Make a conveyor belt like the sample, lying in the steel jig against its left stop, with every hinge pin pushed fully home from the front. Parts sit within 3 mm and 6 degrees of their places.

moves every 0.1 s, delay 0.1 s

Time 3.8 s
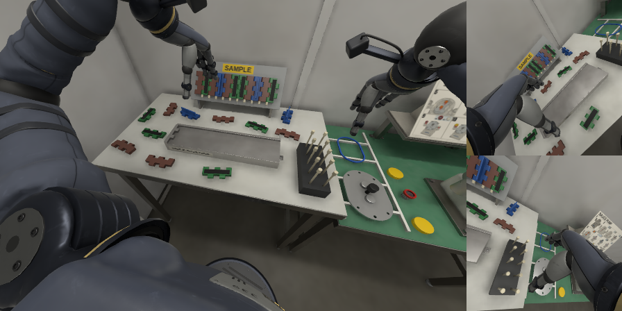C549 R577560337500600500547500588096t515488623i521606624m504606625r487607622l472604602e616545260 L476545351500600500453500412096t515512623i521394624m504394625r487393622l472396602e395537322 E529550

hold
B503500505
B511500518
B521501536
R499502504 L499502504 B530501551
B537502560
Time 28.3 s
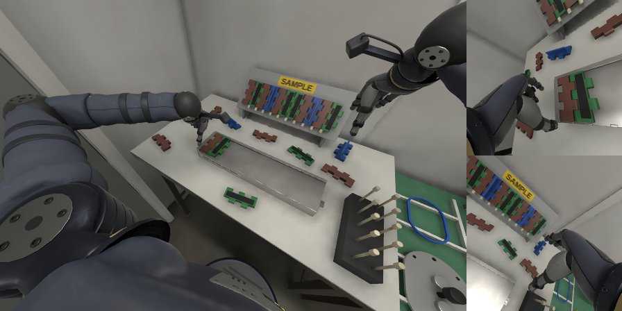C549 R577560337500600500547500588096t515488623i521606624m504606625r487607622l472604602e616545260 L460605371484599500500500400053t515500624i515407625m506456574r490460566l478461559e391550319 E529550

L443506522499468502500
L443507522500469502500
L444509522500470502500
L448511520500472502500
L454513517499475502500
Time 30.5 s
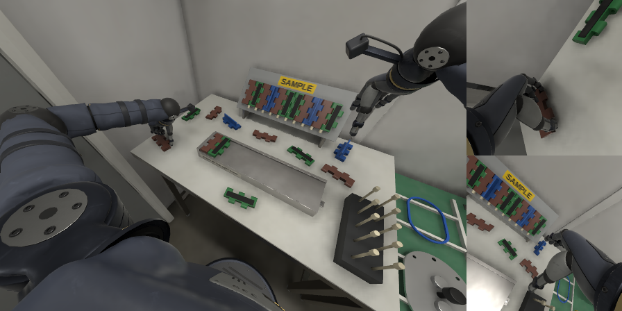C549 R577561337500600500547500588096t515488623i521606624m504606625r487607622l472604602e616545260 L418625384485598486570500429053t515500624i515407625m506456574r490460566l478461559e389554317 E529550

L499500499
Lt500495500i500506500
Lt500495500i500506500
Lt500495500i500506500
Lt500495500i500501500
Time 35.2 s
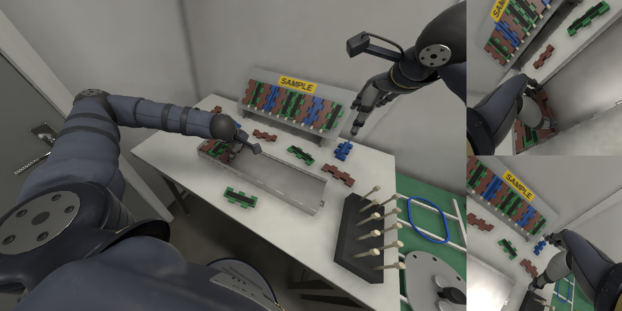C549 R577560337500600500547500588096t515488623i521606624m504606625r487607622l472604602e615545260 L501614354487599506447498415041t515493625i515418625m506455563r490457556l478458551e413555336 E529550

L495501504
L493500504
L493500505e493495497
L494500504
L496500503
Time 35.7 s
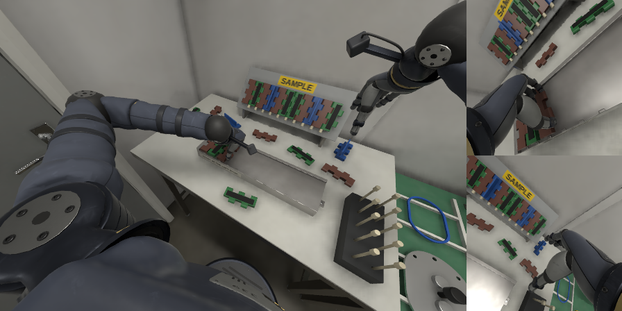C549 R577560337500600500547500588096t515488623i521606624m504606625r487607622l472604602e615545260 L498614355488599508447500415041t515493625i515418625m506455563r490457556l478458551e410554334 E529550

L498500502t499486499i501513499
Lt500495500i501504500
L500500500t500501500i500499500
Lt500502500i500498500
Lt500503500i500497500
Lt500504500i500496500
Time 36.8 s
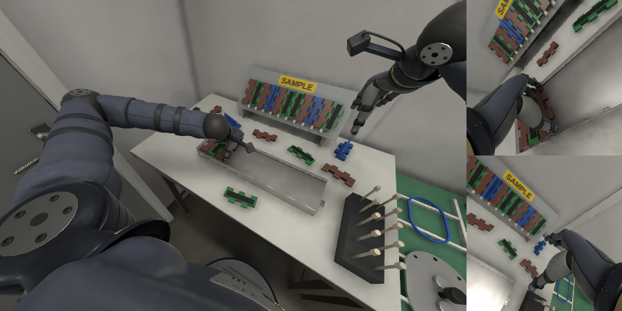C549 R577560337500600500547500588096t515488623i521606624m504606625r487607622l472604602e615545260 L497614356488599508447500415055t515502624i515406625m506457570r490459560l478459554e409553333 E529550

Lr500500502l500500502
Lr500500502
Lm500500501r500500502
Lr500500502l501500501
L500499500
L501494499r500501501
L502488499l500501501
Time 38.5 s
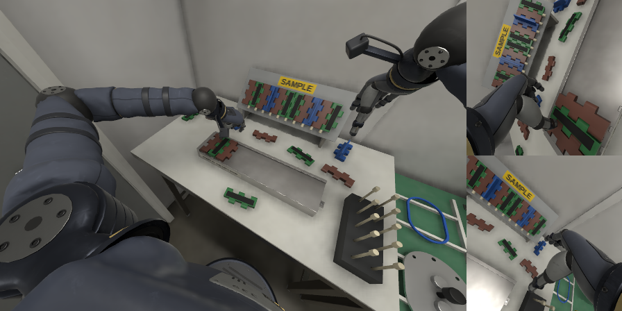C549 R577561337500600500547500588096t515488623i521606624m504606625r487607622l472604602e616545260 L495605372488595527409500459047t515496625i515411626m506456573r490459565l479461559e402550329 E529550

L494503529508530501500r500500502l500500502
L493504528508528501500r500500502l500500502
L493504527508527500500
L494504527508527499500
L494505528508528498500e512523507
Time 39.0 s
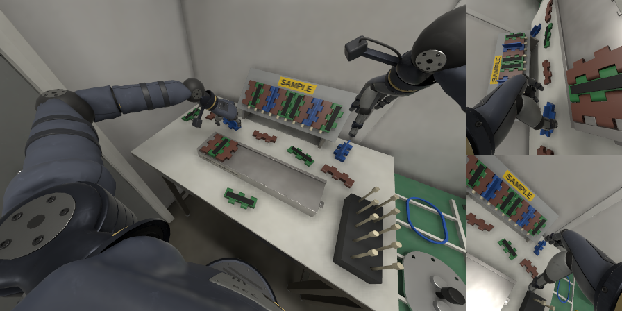C549 R577561337500600500547500588096t515488623i521606624m504606625r487607622l472604602e616546260 L492607388505590543401500511051t515498625i515408626m506456574r490460566l479461559e402552329 E529550

L493507530508530497500
L491510532508532496500
L493509532508530495500
L494512528507527495500
L495512521505520497500
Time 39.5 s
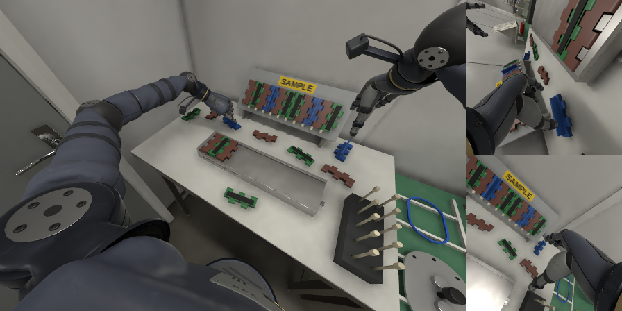C549 R577561337500600500547500588096t515488623i521606624m504606625r487607622l472604602e616546260 L489610405535583544421501561051t515499625i515408626m506456574r490460566l479461559e414562335 E529550

L497512514503513498500
L498509508502507499500
L498506503501503500500
hold
hold
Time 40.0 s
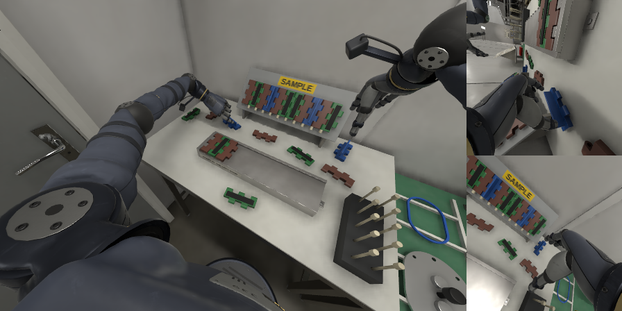C549 R577561337500600500547500588096t515488623i521606624m504606625r487607622l472604602e615546260 L488615411548579538437501578051t515499625i515408626m506456574r490460566l479461559e429566340 E529550

hold
hold
hold
L500509501
L501518501501500500500
L501522501
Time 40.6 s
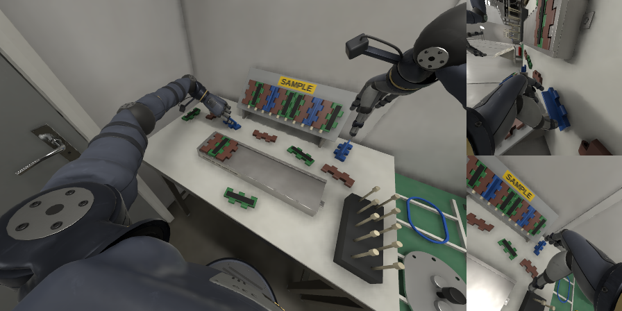C549 R577561337500600500547500588096t515488623i521606624m504606625r487607622l472604602e615546260 L488618411548579539437500578051t515499625i515408626m506456574r490460566l479461559e430566341 E529550

L501519501
L501513501
L502509500
L502505501
Lt500498500i500502500
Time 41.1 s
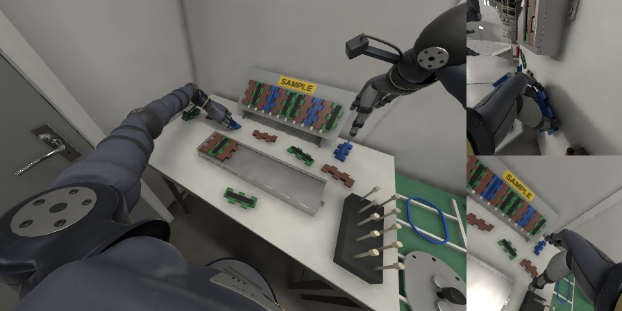C549 R577561337500600500547500588096t515488623i521606624m504606625r487607622l472604602e615546260 L488626412548579539437500578051t515499625i515408626m506456574r490460566l479461559e434570341 E529550

Lt500497500i500503500
hold
Lt500497500i500503500
Lt500497500i500503500
Li500503500
Lt500497500i500503500
Li500503500
Lt500497500i500503500
Lt500499500i500502500
Lt500492500i500508500m500500498r500500498l500500499
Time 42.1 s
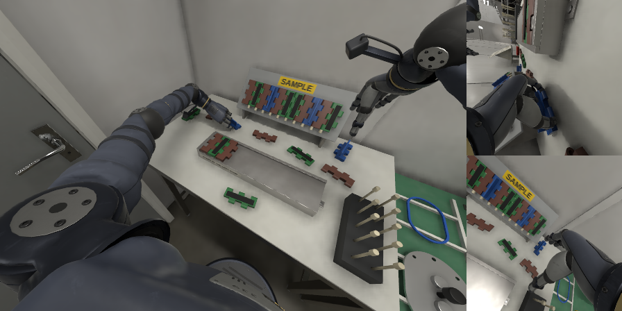C549 R577561337500600500547500588096t515488623i521606624m504606625r487607622l472604602e615546260 L489626412548579539437500578043t515493625i515414626m506456574r490460566l479461559e435570341 E529550

Lt501485499i501515499m500500497r500500497l501500497
L500499500t501483499i501516499m500500497
L500494500t501482498i501517498m500500497r500500497
L500487499t500482498i501518498m500500497r500500497l501500498
L501475499500499500500m500500497l500500498
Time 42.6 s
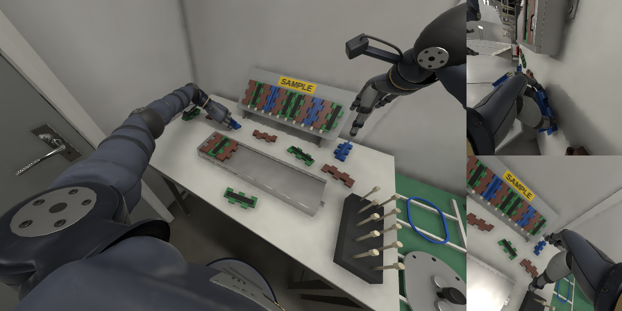C549 R577561337500600500547500588096t515488623i521606624m504606625r487607622l472604602e615546260 L489624412548579539437500578040t516491625i515416625m506456570r490460562l479461556e433569341 E529550

L501467498500498500500m500500497r500500497l500500498e481484499
L503469491500493501500i501517499m500500497l500500498
L504476484500488501500m500500497r500499497l500499498
L505479480500485500500
L508482475500480500500m500499497l500499498
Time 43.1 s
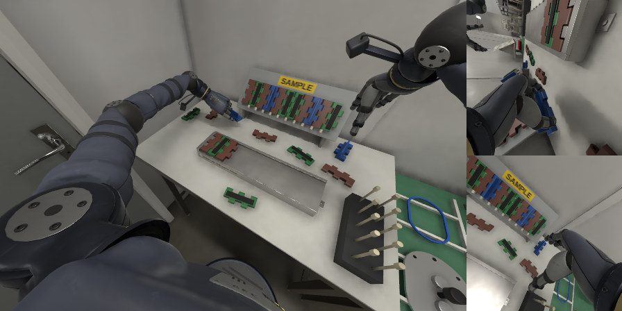C549 R577560337500600500547500588096t515488623i521606624m504606625r487607622l472604602e615545260 L490611409542579544429499571040t515491624i515416625m506456566r491460559l479460553e420563338 E529550

L511484469500476501500r499499498
L512486466499475501500e469479484
L512488468499477500500e477478487
Re501496498 L511492471499478500500r500498499l500499499
L510494473499479500500
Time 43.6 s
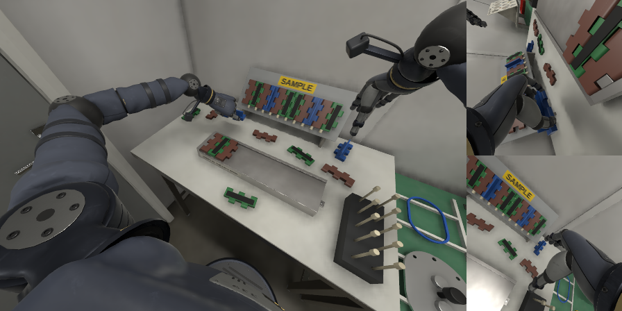C549 R577560337500600500547500588096t515488623i521606624m504606625r487607622l472604602e615545260 L494603395519580557407497536040t515491624i515416626m506455563r490458556l478459551e402554329 E529550

L510494474499479500500
L510495474499479500500
L511496474499478500500
L512496470499474501500e516497511
L514497465499470501500
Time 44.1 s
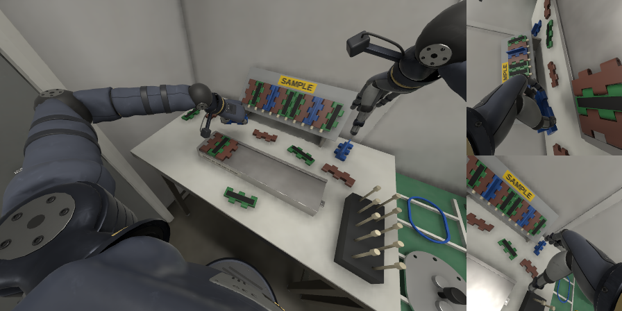C549 R577560337500600500547500588096t515488623i521606624m504606625r487607622l472604602e616544260 L499600380496581559400497498040t515491624i515416626m506455563r490457556l478458551e401551329 E529550

L515497463499467500500
L516499462499465500500
L515502462499465501500
L514505463498466501500
L513510466498469501500e562508515
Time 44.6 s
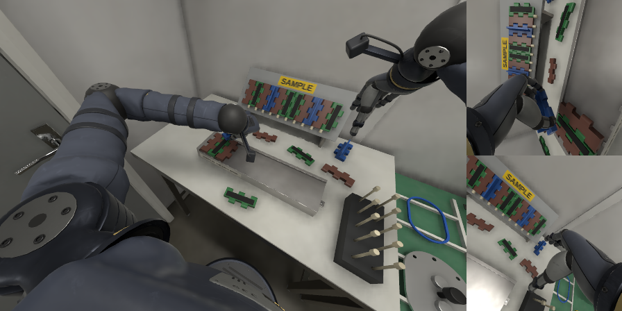C549 R577560337500600500547500588096t515488623i521606624m504606625r487607622l472604602e616544260 L505600360464582544418496442040t515491624i515416626m506455563r490457556l478458551e423553340 E529550

L511515471499474501500e554507509
L506519481499483501500e536502504
L502521491499491501500e519497502
L500516497e509495501
L500509499e506495500
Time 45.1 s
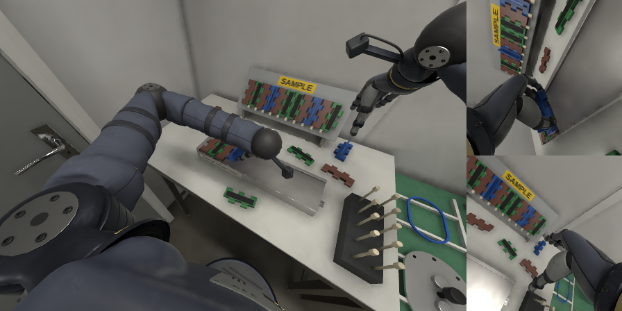C549 R577560337500600500547500588096t515488623i521606624m504606625r487607622l472604602e615544260 L509608347450583526447494416040t515491624i515416626m506455563r490457556l478458551e445555345 E529550

L500504500e502496500
hold
L500500500
hold
hold
L500504499
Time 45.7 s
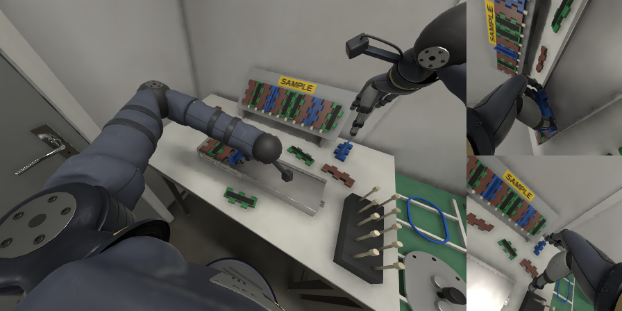C549 R577561337500600500547500588096t515488623i521606624m504606625r487607622l472604602e616544260 L509611347450583525447494415040t515491624i515416626m506455563r490457556l478458551e447554345 E529550

L500509499
L500510499
L500508501
L501504502
L501501503501499500500
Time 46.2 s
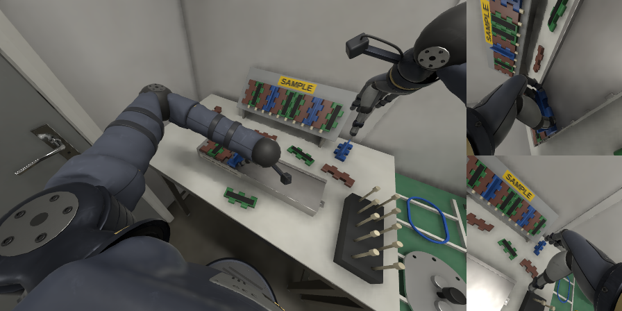C549 R577561337500600500547500588096t515488623i521606624m504606625r487607622l472604602e616544260 L509615347450583525447494415040t515491624i515416626m506455563r490457556l478458551e447556345 E529550

L500501502503499498500
L499502501504500497500
L497502502503500498500
L496502503502500499500
L494501504
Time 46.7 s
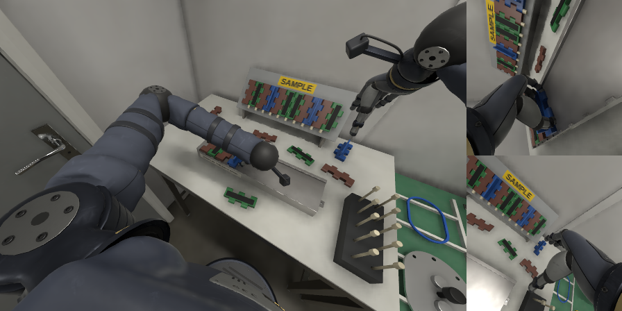C549 R577560337500600500547500588096t515488623i521606624m504606625r487607622l472604602e616544260 L509615348452583529447499415041t515492624i515417626m506455563r490457556l478458551e447557345 E529550

L493501505
L492501505
L493500505
L495500503
L498500502t501486499i501512499
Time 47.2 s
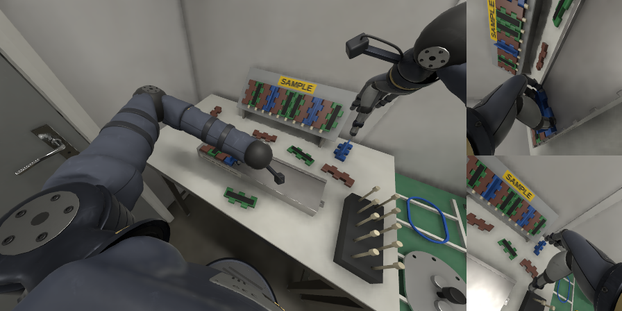C549 R577560337500600500547500588096t515488623i521606624m504606625r487607622l472604602e616544260 L506615350453583529447500415041t515492624i515417626m506455563r490457556l478458551e443556344 E529550

Lt500495500i500504500
Lt500501500i500499500
Lt500502500i500498500
Lt500503500i500496500
Lt500503500i500495500
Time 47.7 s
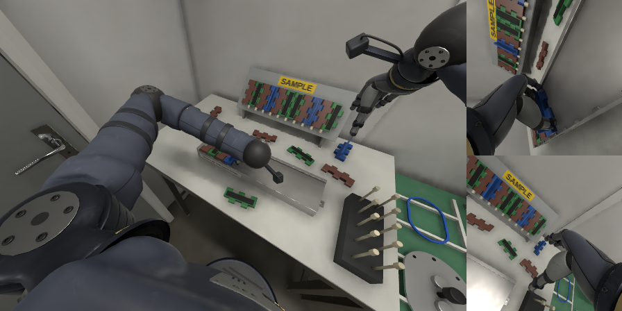C549 R577561337500600500547500588096t515488623i521606624m504606625r487607622l472604602e616544260 L505615350453583529447500415044t515495624i515416626m506455563r490457556l478458551e442556344 E529550

Lt500506500i500491500m500501505r500502504l500501504
Lt500504500m500502507l500501503
Li500496500m500501509r500502507l501502506
Lm500500506l500501503
Lm500499504
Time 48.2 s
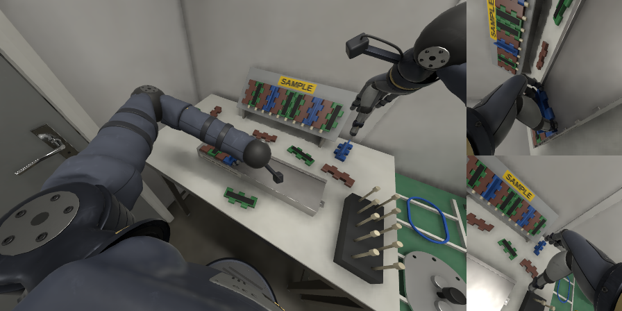C549 R577561337500600500547500588096t515488623i521606624m504606625r487607622l472604602e616544260 L505615350452583529447500415053t515500624i515406626m506457570r490459560l478460554e442556344 E529550

Lr500500502l500500502
Lr500500502
Lm500500501r500500502
Ll501500502
L500499499r500501501
L501494499
L502487499
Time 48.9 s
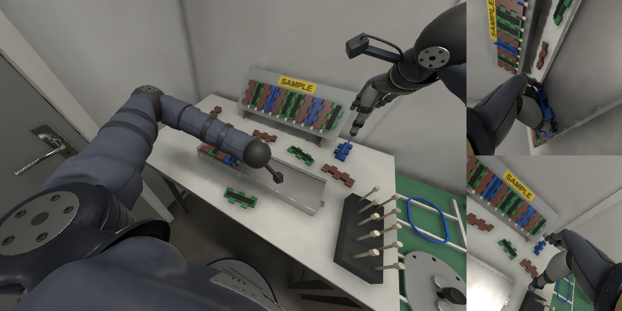C549 R577561337500600500547500588096t515488623i521606624m504606625r487607622l472604602e616544260 L505615350452583529447500415053t515500624i515406626m506456574r490459565l479461559e442556344 E529550

L502480500e500487501
L501476503
L496477516500499499500
L489481531499499499500t500499500i500499500
L484486546498499498500t500494501i500503501m500500499
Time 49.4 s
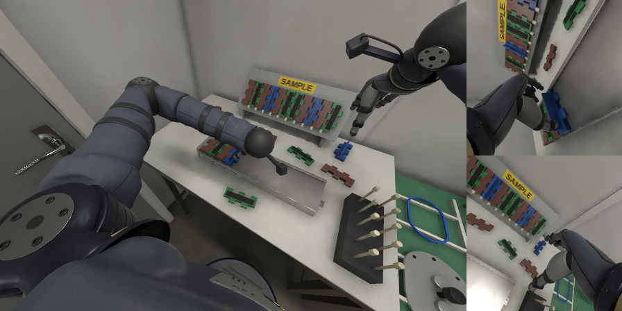C549 R577561337500600500547500588096t515488623i521606624m504606625r487607622l472604602e615544260 L505605353453583529448500415054t515500624i515406626m506456574r490460566l479461559e440551344 E529550

L481490555498498497500t500499500i500501500m500500501
L479493559499498497500t500496500i500503500m500500499e470494492
L480496560499498497500t500492500i501507500m500500498r500499498l500500498e476495493
L480499560499498497500t500486500i501513500m500500497r500500497
L480502560499498497500t500504500i500498500m500500501r500500501l500500501
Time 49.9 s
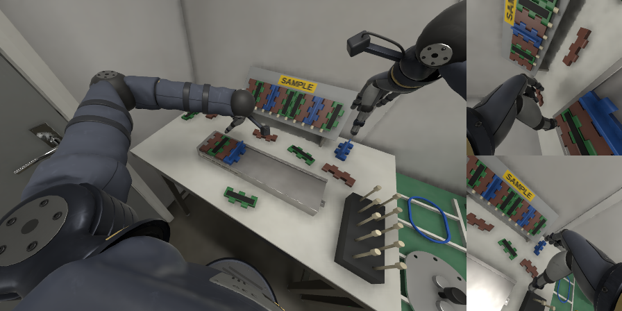C549 R577560337500600500547500588096t515488623i521606624m504606625r487607622l472604602e616544260 L496599381455586525451499413047t515495625i515410626m506456573r490460565l479461559e425546341 E529550

L479505559499498497500i500493499r500500502l500500501
L479507560499498497500
L480509560500499497500e507505503
L481513558500499497500e512504504
L482516553500499497500
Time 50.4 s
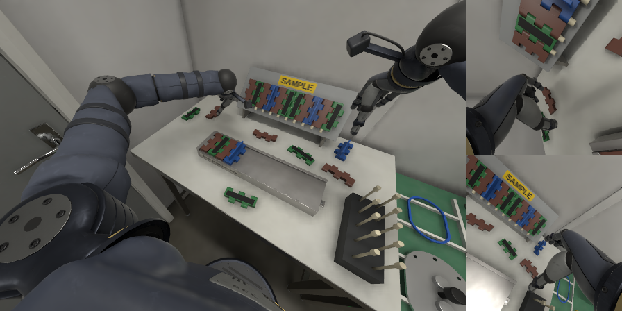C549 R577560337500600500547500588096t515488623i521606624m504606625r487607622l472604602e616544260 L483603416459589520454499411051t515499625i515408625m506456574r490460566l479460559e426550341 E529550

L484520546500499498500
L490521533500499498500
L495520520
L498514509
L499508503
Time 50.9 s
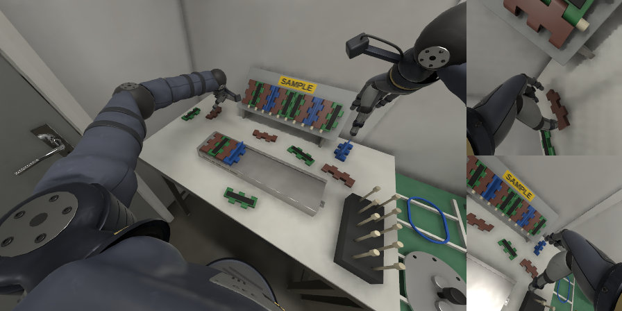C550 R577560337500600500547500588096t515488623i521606624m504606625r487607622l472604602e616544259 L477613434462591518456499410052t515499625i515407625m506456574r490460566l479460559e434555343 E529550

L500503500
L501502499
hold
hold
hold
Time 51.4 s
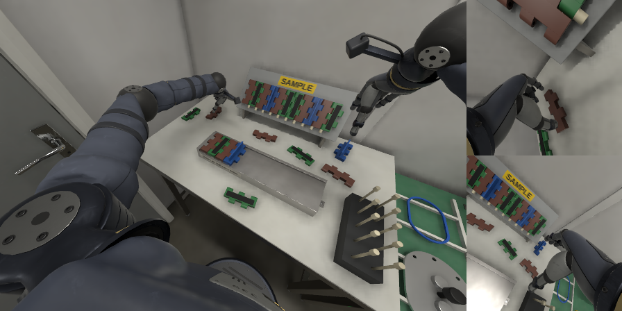C549 R577560337500600500547500588096t515488623i521606624m504606625r487607622l472604602e616544260 L477615435462591519456500410052t515499625i515407625m506456574r490460566l479460559e434556343 E529550

L500509499
L500518499500499500500
L500521500
L499518501
L498513500
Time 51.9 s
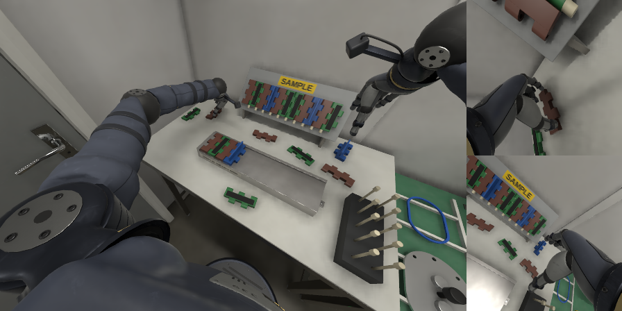C549 R577560337500600500547500588096t515488623i521606624m504606625r487607622l472604602e616544260 L477621435462591518457500410052t515499625i515407625m506456574r490460566l479460559e435559343 E529550

L498508500
L498505501
L499502501t500496500i500505500
Li500506500
Li500506500
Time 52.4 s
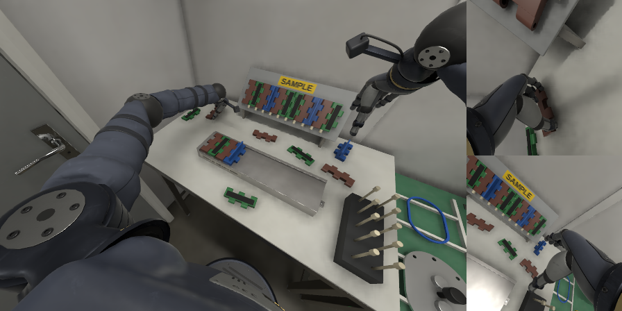C549 R577560337500600500547500588096t515488623i521606624m504606625r487607622l472604602e616544260 L476625435462591518457500410051t515499624i515408625m506456574r490460566l479460559e436561343 E529550

Lt501496500i500506500
Lt501496500i500506500
Lt500496500i500506500
Lt500497500i500504500
Lt501490500i501510500m500500498r500500498l500500499
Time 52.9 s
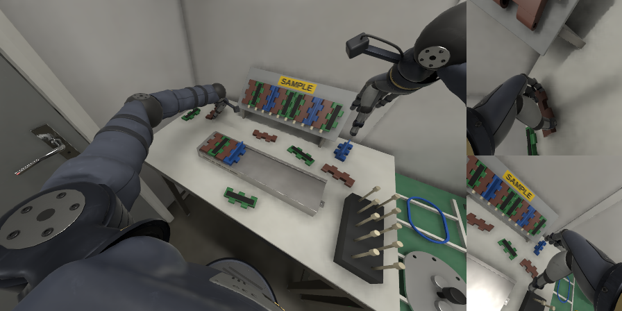C549 R577560337500600500547500588096t515488623i521606624m504606625r487607622l472604602e616544260 L476625435462591518457500410043t515495624i515416625m506456574r490460566l479460559e436561343 E529550

Lt501483500i501516499m500500497r500500497l501500497
Lt501482499i501518498m500500497
L499500499t501481499i501518498m500500497r500500497
L498495497m500500497r500500497l500500498
L496489495i502518498m500500497l500500498
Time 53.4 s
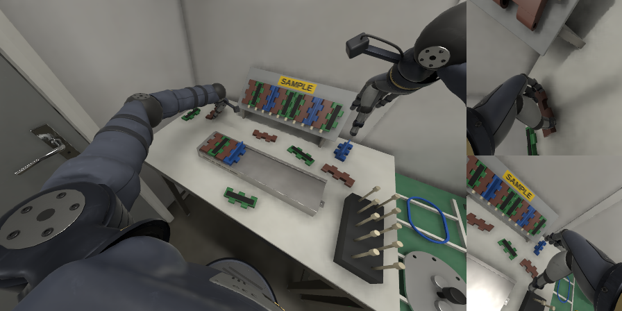C549 R577560337500600500547500588096t515488623i521606624m504606625r487607622l472604602e616544260 L476625435462591518457500410040t515493624i515418625m506456571r490460563l479460556e436561343 E529550

L494479491m500500497r500500497l500500498e483486498
L492472487m500500497r500500497l500499498
L496468486
L502468485499500500500m500500497r500499498l500499498
L511467476498501500500
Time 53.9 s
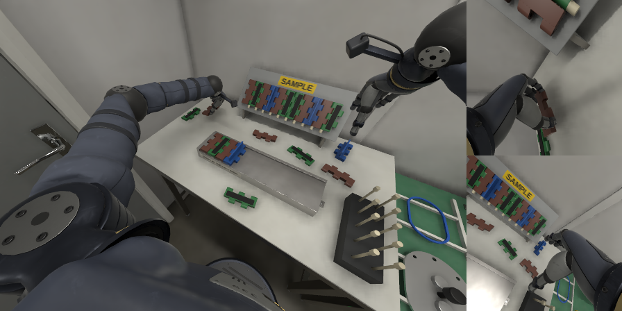C549 R577560337500600500547500588096t515488623i521606624m504606625r487607622l472604602e616544260 L474614430462591519457501410040t515493625i515418625m506456566r490460559l479460553e427555341 E529550

L519468463498502499500
L523472453m500499498r499499499l500499499e487485495
L525477447498501500500
L527483445497502500500
L527487445r500499499l500500499
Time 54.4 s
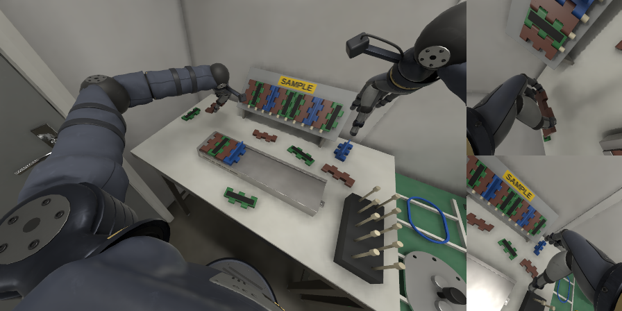C549 R577560337500600500547500588096t515488623i521606624m504606625r487607622l472604602e616544260 L483599410463591518454499411041t515493625i515418625m506455563r490459557l478458552e420547339 E529550

L528490444498501500500
L529493443498502500500e509492503
L529495443497502500500
L528498443497502500500
L529501443497502499500
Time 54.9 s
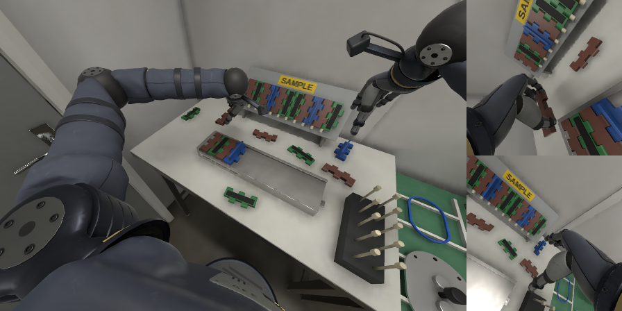C549 R577560337500600500547500588096t515488623i521606624m504606625r487607622l472604602e616544260 L500592377465592516451497413041t515493625i515418625m506455563r490458556l478458551e425543340 E529550

L528505444
L528509444498501500500e534500509
L527514447498502500500e539501507
L522521457498502500500
L515527470
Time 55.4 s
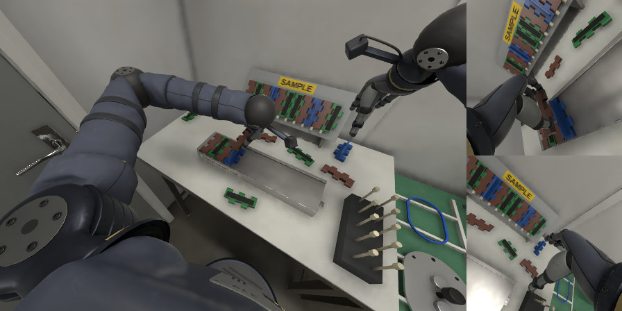C549 R577561337500600500547500588096t515488623i521606624m504606625r487607622l472604602e616544260 L513598350466593515448495414041t515493625i515418625m506455563r490458556l478458551e438545344 E529550

L507527485
L502524495
L500516499
L500509500
L500503500
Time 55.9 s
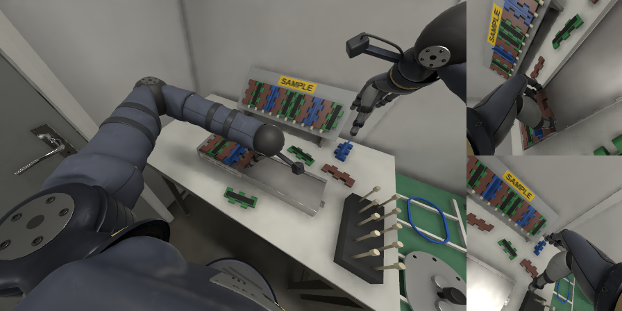C549 R577560337500600500547500588096t515488623i521606624m504606625r487607622l472604602e616544260 L517609342466593514448494415041t515493625i515418625m506455563r490458556l478458551e446552345 E529550

hold
hold
hold
hold
L499505500
L499509500
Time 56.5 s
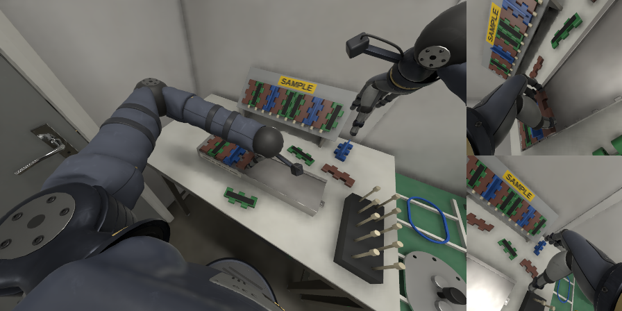C549 R577560337500600500547500588096t515488623i521606624m504606625r487607622l472604602e616544260 L517610342466593514448494415041t515493625i515418625m506455563r490458556l478458551e446552345 E529550

L499510501500501500500
L500507501
L501504502
L502502503500500499500
L501502502502500498500
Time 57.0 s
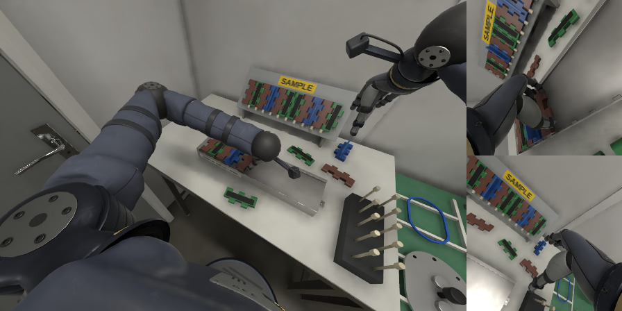C549 R577560337500600500547500588096t515488623i521606624m504606625r487607622l472604602e616544260 L517614343467593514447494415041t515493625i515418625m506455563r490458556l478458551e446554345 E529550

L498503501504500497500
L497502501504500498500
L495502502
L494501504
L493501504
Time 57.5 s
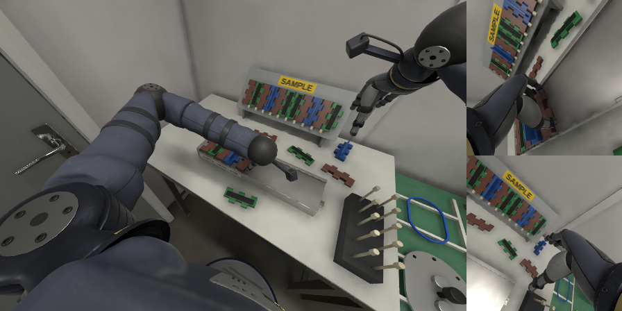C549 R577560337500600500547500588096t515488623i521606624m504606625r487607622l472604602e616544260 L517615344470593519447500415041t516493625i515418625m506455563r490458556l478458551e444555345 E529550

L493501504e491496500
L493501504500500500500
L495500503
Lt500486499i501513499r500499500
Lt500495500i500504500r500499500
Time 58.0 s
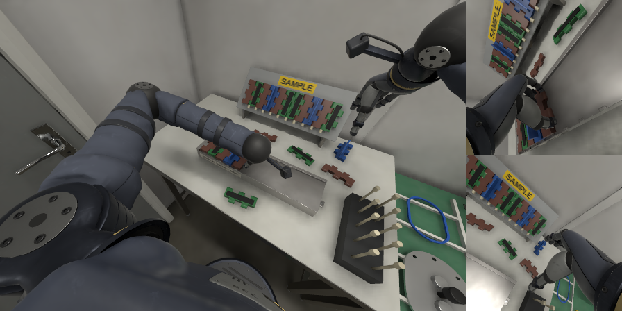C549 R577560337500600500547500588096t515488623i521606624m504606625r487607622l472604602e616544260 L513615345470593519447500415041t515493625i515418625m506455563r490458556l478458551e440554344 E529550

Lt500501500i500499500r500501500
Lt500502500i500498500r500501500
Lt500503500i500497500
Lt500504500i500496500
hold
Lt500502500i500497500
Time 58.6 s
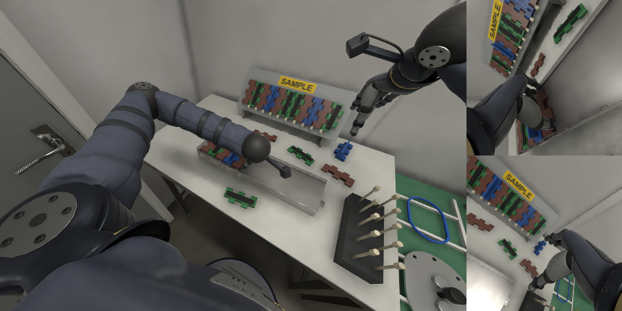C549 R577560337500600500547500588096t515488623i521606624m504606625r487607622l472604602e616544260 L513615345470593519447500415047t515497625i515414625m506455563r490458556l478458551e440554344 E529550

Lt500502500i500494500m500501503r500501502l500501501
Lt500501500i500494500m500501507r500503503l501502505
Lm500501509r500501506l500501504
Ll501502504
Lm500500505r500500503l501501504
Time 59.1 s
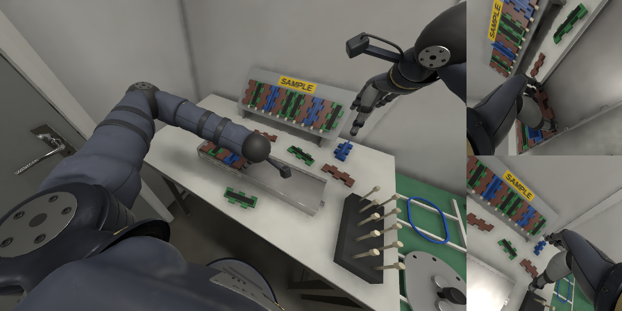C549 R577560337500600500547500588096t515488623i521606624m504606625r487607622l472604602e616544260 L513615345470593519447500415053t515499625i515407625m506457570r490460561l478460555e440554344 E529550

Lr500500502l501501504
Lr500500502
Lm500500501r500500502
Lr500500502l500500501
L500499500r500500502
L501494499
L502487499
